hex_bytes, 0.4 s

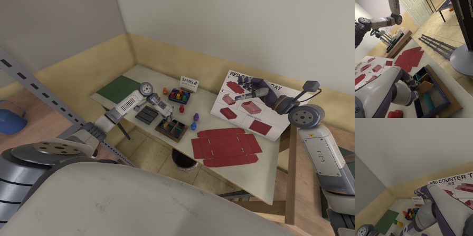R 259 328 388, -89 29 36, 36 -8 93, 96, tips 15 -12 123, 21 106 124, 4 106 125, -13 107 122, -28 104 102. L -56 593 410, 17 98 3, -83 12 54, 0, tips 15 -39 124, 23 -52 126, 7 -53 125, -10 -42 56, -22 -41 51. Base. Camera 673, 0 81 58, 100 0 0

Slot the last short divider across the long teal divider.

8008008008008008000008008008008008008008008008008008008008008008008228178967EA73D81EFFF800800800800800800800800800800800800800800800800800800
